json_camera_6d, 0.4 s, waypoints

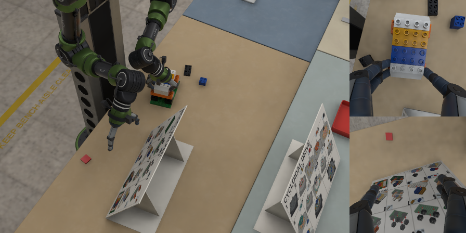R -187 61 1552, -2 58 82, 56 -67 49, 123, tips 0 -70 146, 12 70 147, -12 69 147. L -53 -127 1855, 3 36 93, 97 23 -12, 62, tips 0 38 144, 12 -41 147, -12 -41 146. Base. Camera 1536, 2 -58 -82
{"right": {"position": [-0.187, 0.061, 1.552], "rotation": [-0.826, -0.467, 0.314, 0.563, -0.669, 0.486], "gripper": 0.123, "thumb": [0.000, -0.070, 0.146], "index": [0.012, 0.070, 0.147], "middle": [-0.012, 0.069, 0.147]}, "left": {"position": [-0.053, -0.127, 1.855], "rotation": [0.259, -0.904, 0.340, 0.965, 0.230, -0.123], "gripper": 0.062, "thumb": [0.000, 0.038, 0.144], "index": [0.012, -0.041, 0.147], "middle": [-0.012, -0.041, 0.146]}, "base": [0.000, 0.000, 0.000]}

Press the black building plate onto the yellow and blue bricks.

{"right": {"position": [-0.187, 0.060, 1.552], "rotation": [-0.826, -0.467, 0.315, 0.563, -0.668, 0.486], "gripper": 0.126, "thumb": [0.000, -0.075, 0.145], "index": [0.012, 0.074, 0.147], "middle": [-0.012, 0.074, 0.147]}, "left": {"position": [-0.004, -0.150, 1.818], "rotation": [-0.014, -0.921, 0.390, 0.997, 0.015, 0.071], "gripper": 0.076, "thumb": [0.000, 0.047, 0.145], "index": [0.012, -0.046, 0.147], "middle": [-0.012, -0.047, 0.146]}, "base": [0.000, 0.000, 0.000]}
